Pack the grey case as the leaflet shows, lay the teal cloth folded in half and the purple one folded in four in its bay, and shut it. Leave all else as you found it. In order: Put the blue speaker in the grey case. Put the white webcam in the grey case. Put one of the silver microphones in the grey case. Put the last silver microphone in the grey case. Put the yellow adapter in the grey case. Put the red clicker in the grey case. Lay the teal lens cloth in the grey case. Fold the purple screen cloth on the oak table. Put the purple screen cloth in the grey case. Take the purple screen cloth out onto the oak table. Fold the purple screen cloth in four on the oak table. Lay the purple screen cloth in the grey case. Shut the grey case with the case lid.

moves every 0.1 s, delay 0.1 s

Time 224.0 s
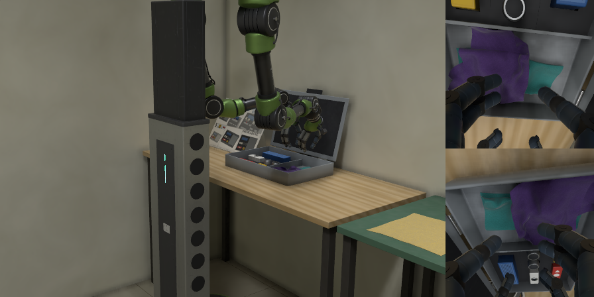C513 R598645867486596524420504440042t500470645i512529646m488529647e545593770 L583644887507599493579499562043t500531646i512471647m488471646e486594845

hold
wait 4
L499498499
hold
hold
hold
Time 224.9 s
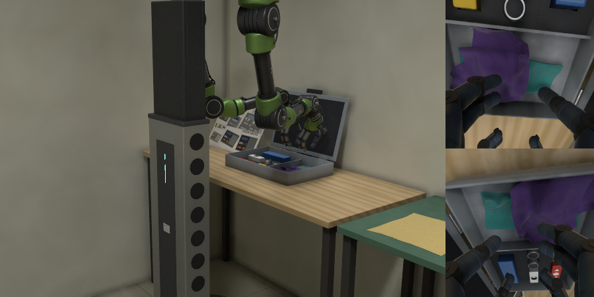C513 R598644868486596524420504440042t500470645i512529646m488529647e545593770 L583644887507599493579499562043t500531646i512471647m488471646e486594845

R495500495499507501500t500503500i500497500m500497500 L500511501501500501500t500499500i500501500
R490500489497516503500t500506499i500496499m500495499 L500524504502500502500t500496499i500503499m500502500
R482501481494530506500t500502500i500498500m500497500 L500541507504500504500t500499500i500501500m500501500
R477501475492542508500t500507498i500494499m500494499 L500552508505500505500
R473502471491551509500t500499501i500501501m500501501 L500552507505501504500
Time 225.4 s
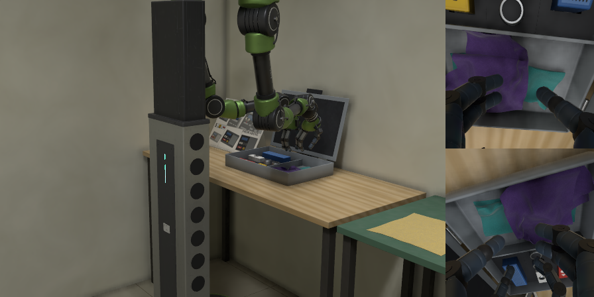C513 R594645863487596523407496464034t500474645i512525646m488525646e542594768 L583655889503600496579500562040t500529645i512472647m488472646e488594846

R470502468490556510500i500501501 L500545505504501503500
R469502467489558510500 L500536502
R469502465489559510500m500501500 L499531501
R469502465489560510500 L499527500501500500500
R469502465491559509500 L499524500
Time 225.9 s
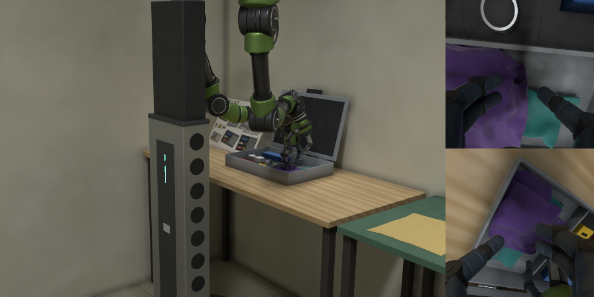C513 R581646849491598519412483544036t500473646i512526647m488526647e538595766 L583671890500600500579500561040t500529646i512472647m488472646e492592847

R468502464501555508500 L499516500
R467502463512550505500
R466502461519551505500
R467502462521552507500
R472502467518549511500
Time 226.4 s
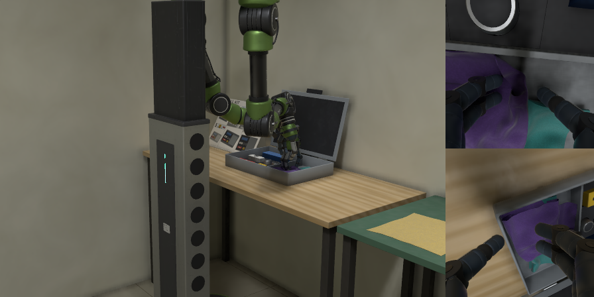C513 R568647835503593538468465588036t500473646i512526647m488526647e531597749 L583675891500600500579500561040t500529646i512472647m488472646e493592848

R478501474513543513500
R482501480509539514500 L500500500
R483501482507537514500
R483501483505536515500
R483501482503536516500
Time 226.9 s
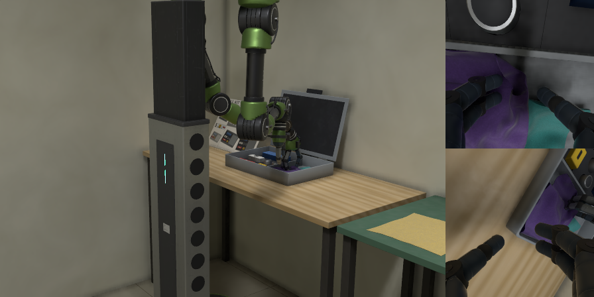C513 R561647826512587547527452583036t500473646i512526647m488526647e526596735 L583675891500600500579500561040t500529646i512472647m488472646e493592848

R483501482501536517500
R483501482500536517500
R484501483498535516500
R484501483495533516500
R484500484493532516500
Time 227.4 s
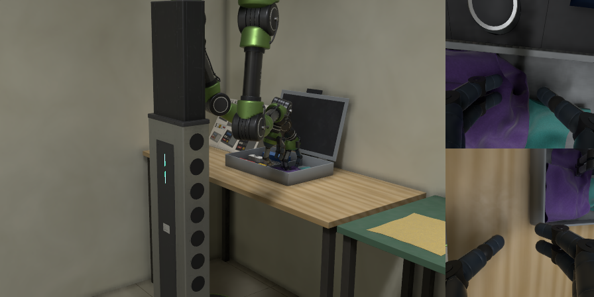C513 R554648819514591540574464557036t500473646i512526647m488526647e522595729 L583675890500600500579500561040t500529646i512472647m488472646e493592848

R483500483491532516500
R479500479487536517500
R475501474482541519500
R472502471479542518500
R472502471479541515500
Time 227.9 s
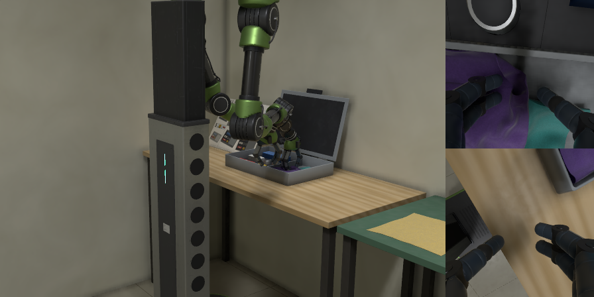C513 R546649810506599515599492514036t500473646i512526647m488526647e520594727 L583675890500600500579500561040t500529646i512472647m488472646e493592848

R476501476484535510500
R482500482490527505500
R489500489496517502500
hold
hold
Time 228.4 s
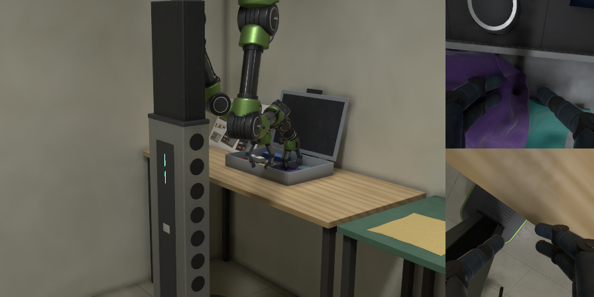C513 R539649802500600500598500478036t500473646i512526647m488526647e518593721 L583675890500600500579500561040t500529646i512472647m488472646e493592848

R499500499500501500500
hold
hold
Lt500495500i500505500m500504500
hold
Lt500495500i500505500m500504500
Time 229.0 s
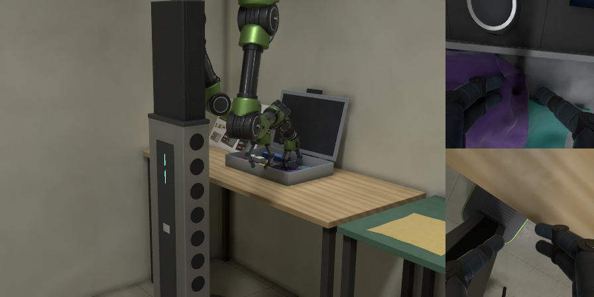C513 R539649802500600500597500477036t500473646i512526647m488526647e518592721 L583675890500600500579500561034t500526646i512475647m488474646e493592848

Lt500495500i500505500m500504500
Lt500495500i500505500m500504500
Lt500495500i500505500m500504500
Lt500495500i500505500m500504500
Lt500495500i500505500m500504500
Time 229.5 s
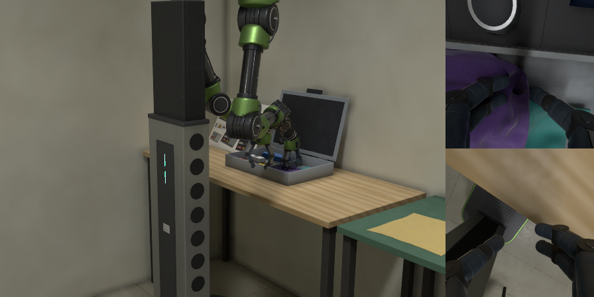C513 R539649802500600500597500477036t500473646i512526647m488526647e518592721 L583675890500600500579500561021t500519646i512481647m488480646e493592848

Lt500495500i500506500m500504500
Lt500495500i500506500m500504501
Lt500495500i500506500m500504501
Lt500495500i500506500m500505500
Lt500495500i500506500m500506500
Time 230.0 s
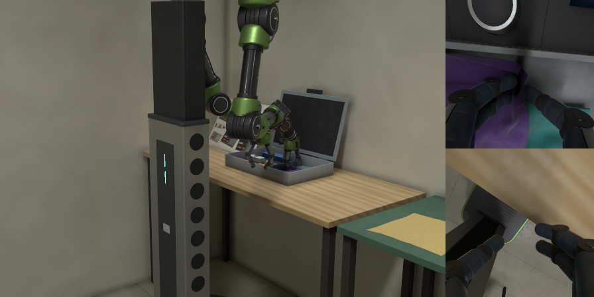C513 R539649802500600500597500477036t500473646i512526647m488526647e518592721 L583675890500600500579500561007t500512646i512489647m488485647e493592848

Lt500494500i500506500m500506500
Lt500494500i500506500m500506500
Lt500494499i500507499m500507499
Lt500493499i500507499m500508499
Lt500497499m500508499
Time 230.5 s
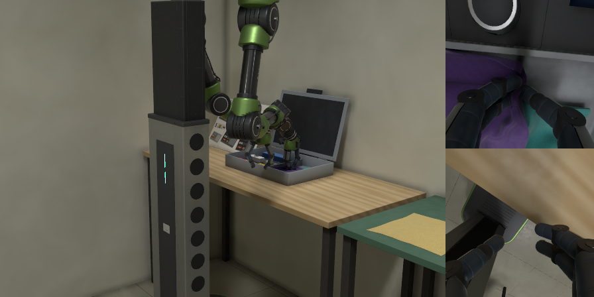C513 R539649802500600500597500477036t500473646i512526647m488526647e518592721 L583675890500600500579500561000t500507647i512494648m488490648e493592848

Li500503499m500508499
Lt500495498i500505498m500505498
Lt500485493i500512494m500511494
Lt500475486i500520490m500519490
Lt500469480i500525485m500524486
Lt500470481i500525486
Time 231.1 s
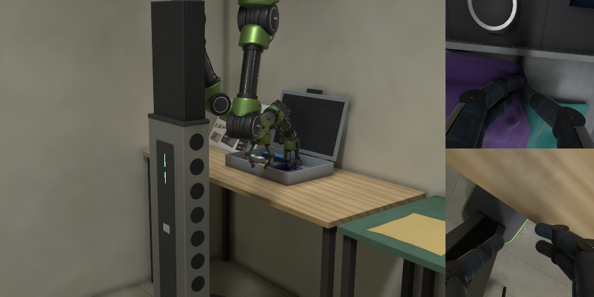C513 R539649802500600500597500477036t500473646i512526647m488526647e518592721 L583675890500600500579500561000t500506646i512495648m488493647e493592848

Lm500523487
hold
L499496498
L499489494
L499482490
L499477487
L498476486
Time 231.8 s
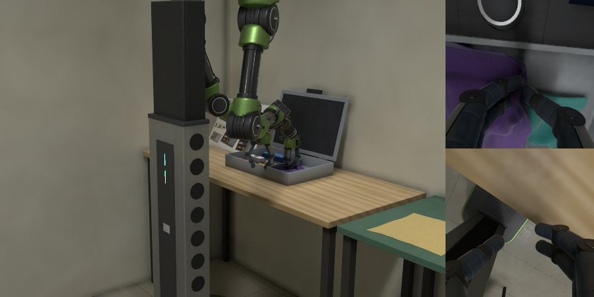C513 R539649802500600500597500477036t500473646i512526647m488526647e518592721 L583671888500600500579500561000t500506646i512495648m488493647e491593846

L499477487
L499482489
hold
L499495497
hold
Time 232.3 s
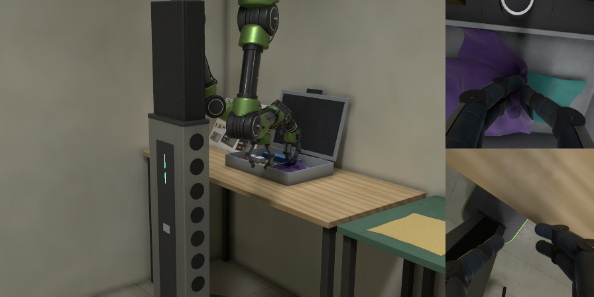C513 R539649802500600500597500477036t500473646i512526647m488526647e518592721 L583664884500600500579500561000t500506646i512495648m488493647e489594844

hold
hold
L499490493
L498481486
L498473479
L497469476
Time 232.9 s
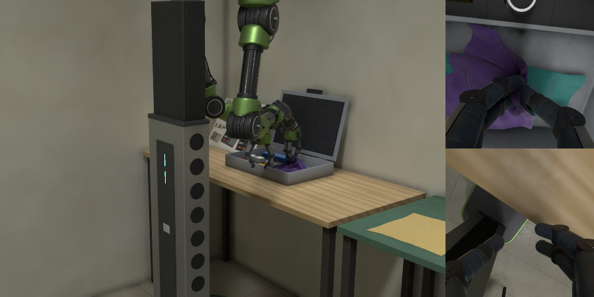C513 R539649802500600500597500477036t500473646i512526647m488526647e518592721 L583660881500600500579500561000t500506646i512495648m488493647e487594843

L497466475
L496463476
L494460477
L493457479
L491453481
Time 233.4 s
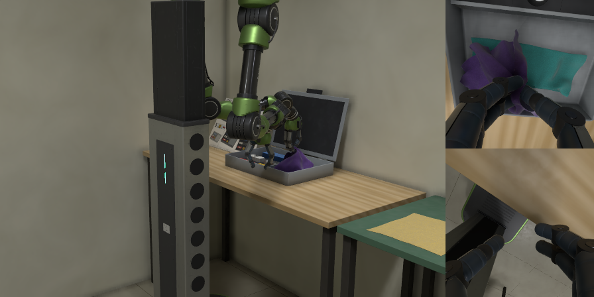C513 R539649802500600500597500477036t500473646i512526647m488526647e518593721 L581644871501600500579499561000t500506646i512495648m488493647e483595840

L489450482
L487449484
L487448484
L487447486
L488447486
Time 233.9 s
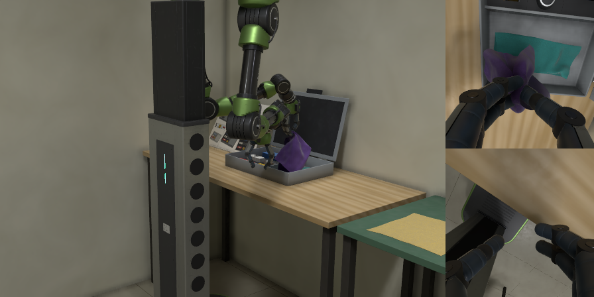C513 R539649802500600500597500477036t500473646i512526647m488526647e518593721 L577623864501600500579499561000t500506646i512495648m488493647e482596839

L489446488
L490445489
L491443490
L493442491
L494442492
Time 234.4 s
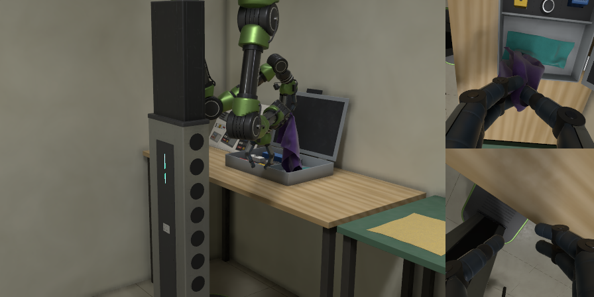C513 R539649802500600500597500477036t500473646i512526647m488526647e518593721 L573601860501600500579499561000t500506646i512495648m488493647e488594839

L495443493
L495450494
L496459495
L497474497
hold
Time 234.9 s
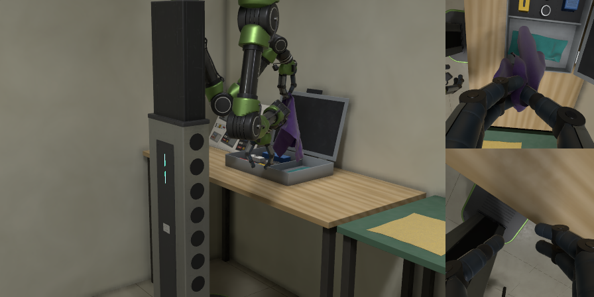C513 R539649802500600500597500477036t500473646i512526647m488526647e518592721 L572582858501600500579500561000t500506646i512496648m488493647e500590840

L498495499
hold
hold
hold
hold
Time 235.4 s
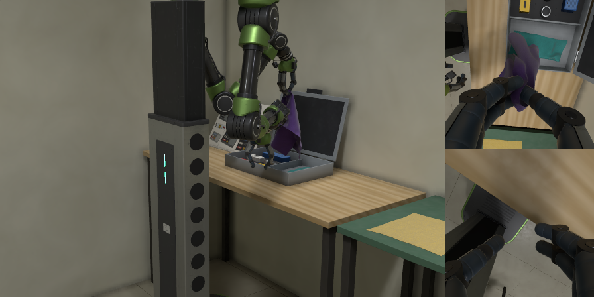C513 R539649802500600500597500477036t500473646i512526647m488526647e518592721 L571581858500600500579500561000t500506646i512496648m488493647e501590840

hold
hold
hold
hold
hold
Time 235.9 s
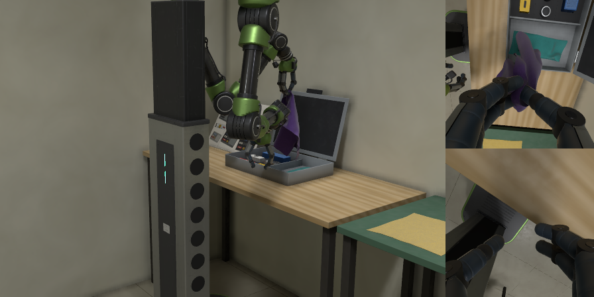C513 R539649802500600500597500477036t500473646i512526647m488526647e518592721 L572581858500600500579500561000t500506646i512496648m488493647e501590840

B502501494
B506502483
B512503470
B517504458
B520506447
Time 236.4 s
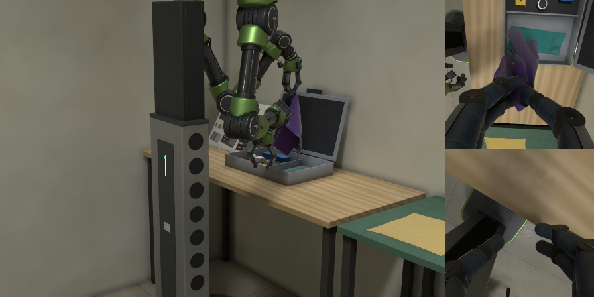C513 R543649801500600500595500469036t500473646i512526647m488526647e516593722 L580580853500600500584500554000t500506646i512496648m488493647e509590842

B523507438
B526507431
L498499500 B528507427
B529507425
B529507425
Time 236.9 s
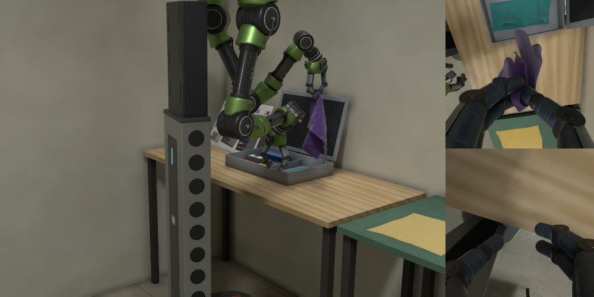C513 R557649796500600500584500446036t500473646i512526647m488526647e510593726 L606581837500600500595500531000t500506646i512496648m488493647e534590844

B528507428
B526506433
Lm500523488 B523505440
B519505450
B514504461
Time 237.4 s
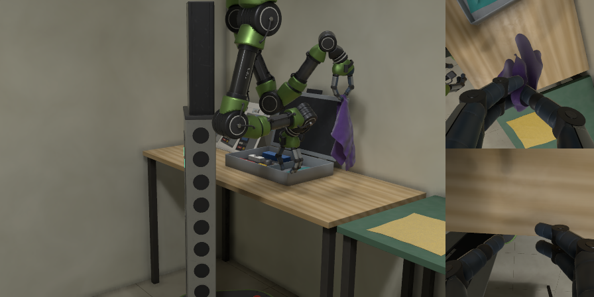C513 R568649787500600500569500427036t500473646i512526647m488526647e505592731 L626581815500600500600500507000t500506646i512496648m488493647e557590839

B510503473
B505502486
hold
hold
hold
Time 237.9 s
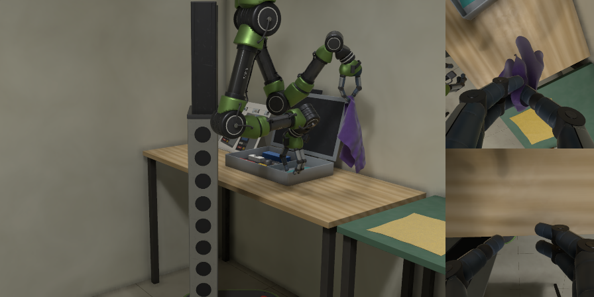C513 R569649785500600500565500424036t500473646i512526647m488526647e504592732 L629580810500600500600500502000t500506646i512496648m488493647e562590838

hold
hold
hold
hold
hold
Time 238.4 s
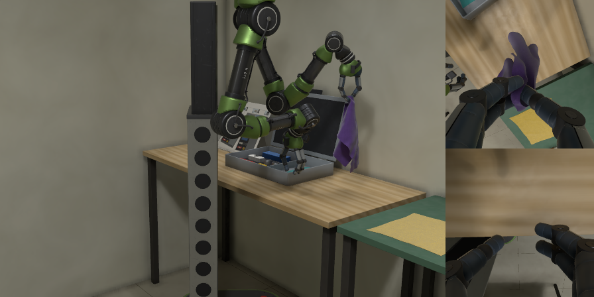C513 R570649785500600500565500424036t500473646i512526647m488526647e504593732 L629581810500600500600500502000t500506646i512496648m488493647e562590838

hold
hold
hold
hold
hold
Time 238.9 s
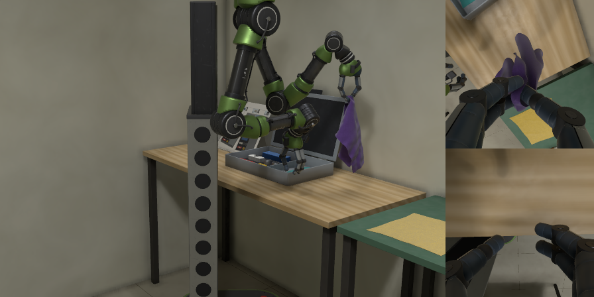C513 R569649785500600500565500424036t500473646i512526647m488526647e504592732 L629581810500600500600500502000t500506646i512496648m488493647e562590838

hold
hold
hold
hold
hold
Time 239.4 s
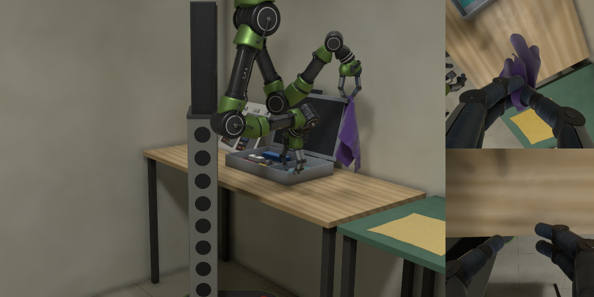C513 R569649785500600500565500424036t500473646i512526647m488526647e504592732 L629581810500600500600500502000t500506646i512496648m488493647e562590838

hold
hold
hold
hold
hold
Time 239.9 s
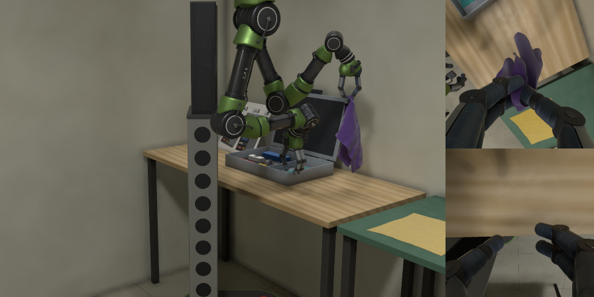C513 R569649785500600500565500424036t500473646i512526647m488526647e504592732 L629581810500600500600500502000t500506646i512496648m488493647e562590838

hold
hold
hold
hold
hold
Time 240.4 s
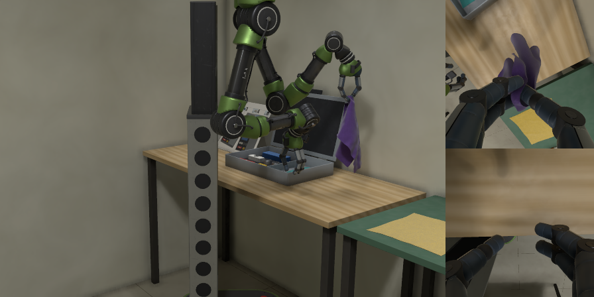C513 R569649785500600500565500424036t500473646i512526647m488526647e504592732 L629581810500600500600500502000t500506646i512496648m488493647e562590838

hold
hold
hold
hold
hold
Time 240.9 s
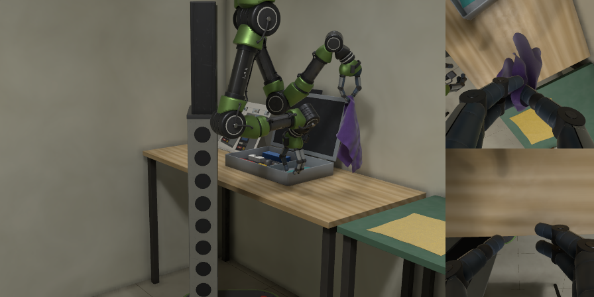C513 R569649785500600500565500424036t500473646i512526647m488526647e504592732 L629581810500600500600500502000t500506646i512496648m488493647e562590838

hold
hold
hold
hold
hold
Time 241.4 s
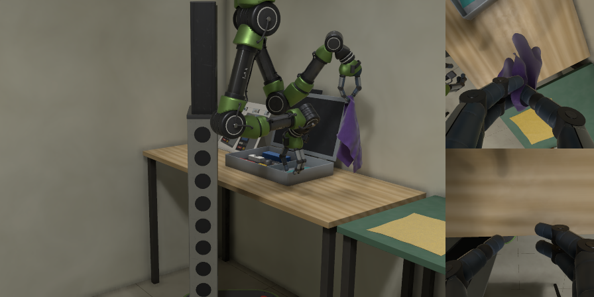C513 R569649785500600500565500424036t500473646i512526647m488526647e504592732 L629581810500600500600500502000t500506646i512496648m488493647e562590838

hold
hold
hold
hold
L496503489
L493507477
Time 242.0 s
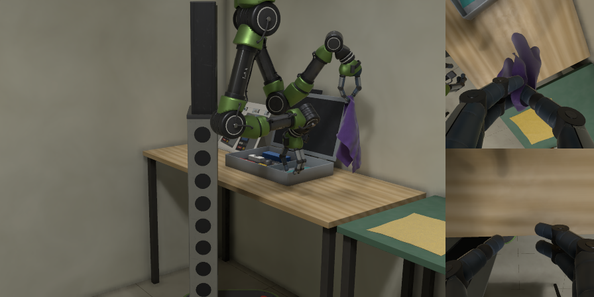C513 R569649785500600500565500424036t500473646i512526647m488526647e504592732 L629581810500600500600500502000t500506646i512496648m488493647e562590838

L489511462
L487514453
L486515448
L485516446
L486516445
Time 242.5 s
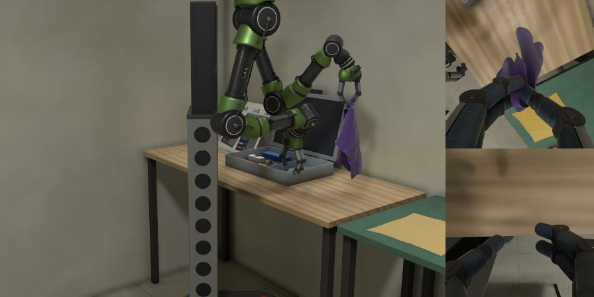C513 R569649785500600500565500424036t500473646i512526647m488526647e504592732 L625586793500600500600500502000t500506646i512496648m488493647e558589831

L485517445
L485517446
L485517446
L486516446
L486517448
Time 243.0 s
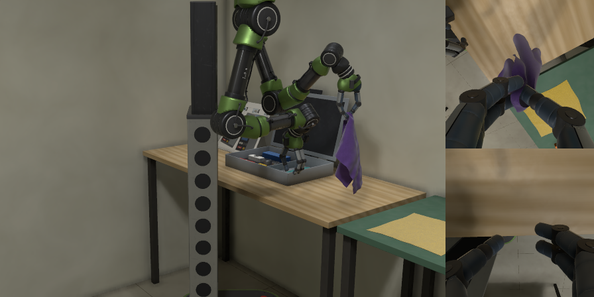C513 R569649785500600500565500424036t500473646i512526647m488526647e504593732 L619593770500600501600500502000t500506646i512496648m488493647e556587823

L488521461
L491527478
L495530499
L497531517
L498528533
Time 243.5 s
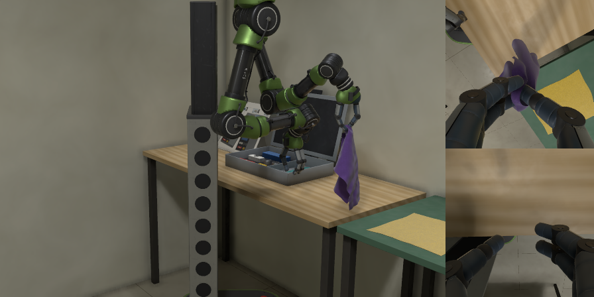C513 R569649785500600500565500424036t500473646i512526647m488526647e504593732 L616603759500600501600500502000t500506646i512496648m488493647e554588822

L499525542
L499524547
L499525547
L499529547
L499533546
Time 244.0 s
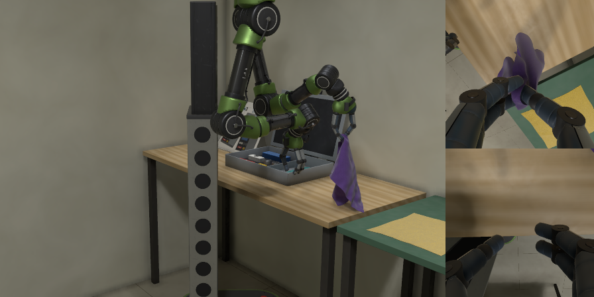C513 R569649785500600500565500424036t500473646i512526647m488526647e504593732 L616614776500600500600500502000t500506646i512496648m488493647e546594837

L499537546
L499539545
L499540544
L499540544
L499540543
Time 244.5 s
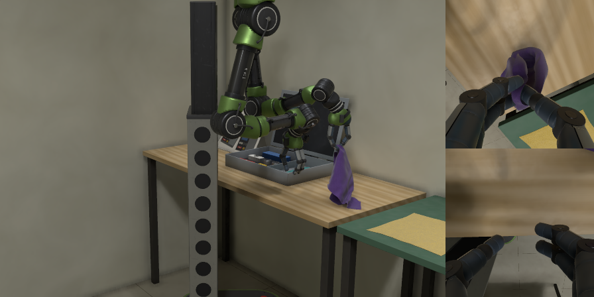C513 R569649785500600500565500424036t500473646i512526647m488526647e504593732 L616630794500600500600500502000t500506646i512496648m488493647e536597851

L499540543
L499541543
L499541542
L499541539
L498540536
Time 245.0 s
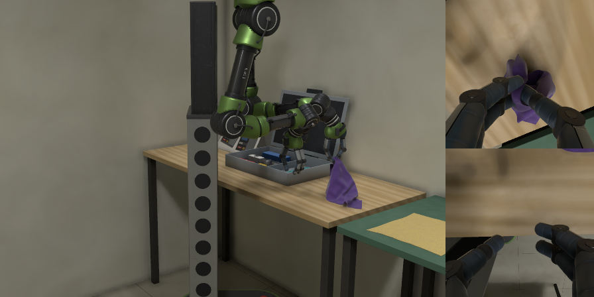C513 R569649785500600500565500424036t500473646i512526647m488526647e504593732 L616647812500600500600500502000t500506646i512496648m488493647e526597859

L499539533
L499538531
L499538529
L499537527
L499534524
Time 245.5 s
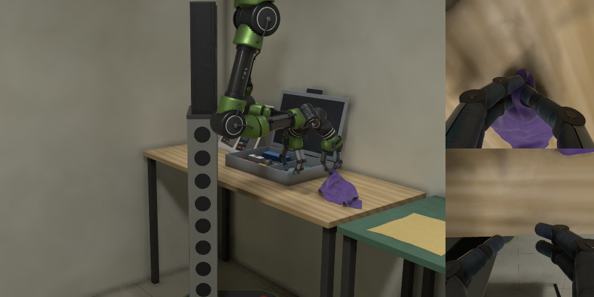C513 R569649785500600500565500424036t500473646i512526647m488526647e504593732 L616664825500600500600500502000t500506646i512496648m488493647e520597860

L499529520
L499519514
hold
hold
hold
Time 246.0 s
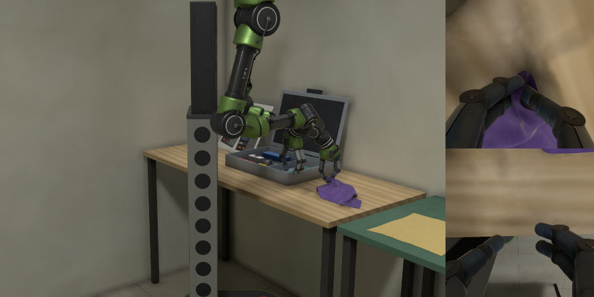C513 R569649785500600500565500424036t500473646i512526647m488526647e504593732 L616673831500600500600500502000t500506646i512496648m488493647e520597860

L499500500
hold
R504500498501500499500 Lt500475485i500520489m500519490
R512499493502501497500 L499498500t500492493i500504495m500504495
R526499487503501494500 L499497500t500513499i500487499m500487499
R541499479505502490500 L499496500t500517500i500481500m500481500
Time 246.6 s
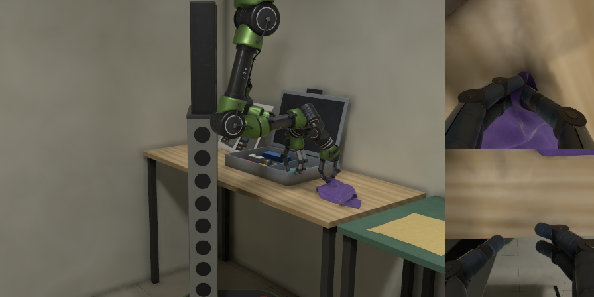C513 R573649783502600502564500423036t500473646i512526647m488526647e504593734 L616673831500600500600500502000t500507644i512494646m488491645e519597860

R552499474506502487500 L500490500t500523501i500477500m500480501
R559498470507502485500 L500480500500499500500t500514501i500486501m500488501
R562498469507502485500 L501470499500497500500t500506500i500494500m500496500
R563498468507503485500 L501462498500493500500
R562498469507503485500 L503460496500485500500t500499500
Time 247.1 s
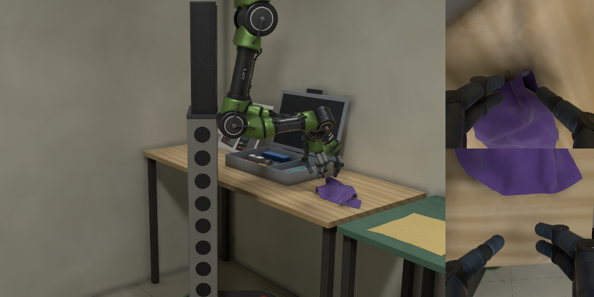C513 R597649772521597512562496421036t500473646i512526647m488526647e510595744 L616664831500600500600500505037t500528645i512474647m488473647e518596860

R560498469507503485500 L505463493500476500500
R553498473506502486500 L507472490500464501500
R542498478505502489500 L510483487500453501500
R528499485503501492500 L512491484500445500500
L513494483501441500500
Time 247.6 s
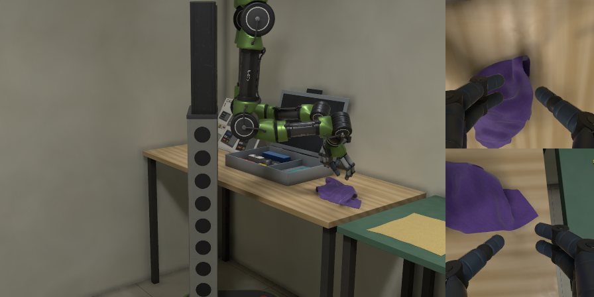C513 R618648762537591519558493419036t500473646i512526647m488526647e522597747 L619654827499600499584501554036t500527645i512474647m488473647e528597857

R505499497 L513495483501439500500
L513496483501438500500
L513496483498440498500
L513497484495445494500
L512497485489448489500
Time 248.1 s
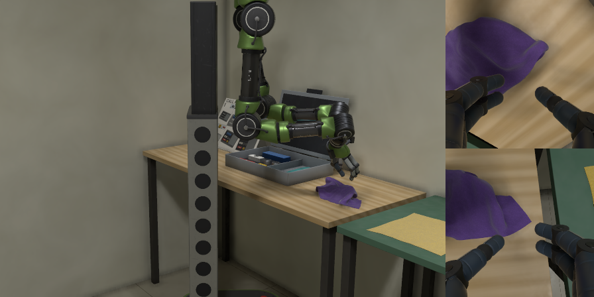C513 R620648761539590520558492419036t500473646i512526647m488526647e522597747 L625653820503600497514502599036t500527645i512474647m488473647e546595847

L511497486483450484500
L509497487480453484500
L507497490481458487500
L506498492483463491500
L506499492484466494500
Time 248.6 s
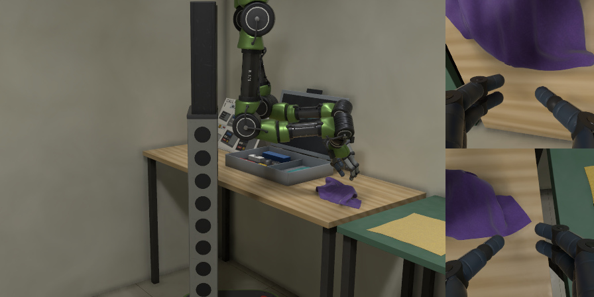C513 R619648761539590520558492419036t500473646i512526647m488526647e522597747 L630652814529594484455528585036t500527645i512474647m488473647e545596848

L506499492485466496500
L506499492485465499500
L505498492485464501500
L505498492485463502500
L505498492486463504500
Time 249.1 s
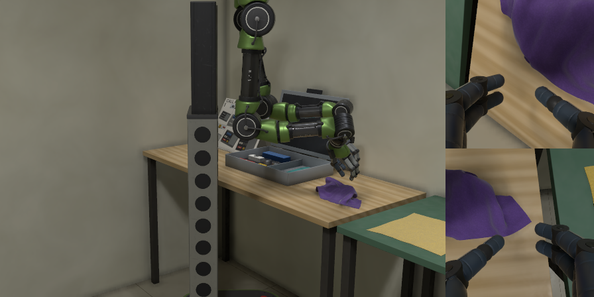C513 R620648761539590520558492419036t500473646i512526647m488526647e522597747 L633651810540590482422544545036t500527645i512474647m488473647e546596849

L506498492488463507500
L506498491489463510500
L506498492490464512500
L505498493492470511500
hold
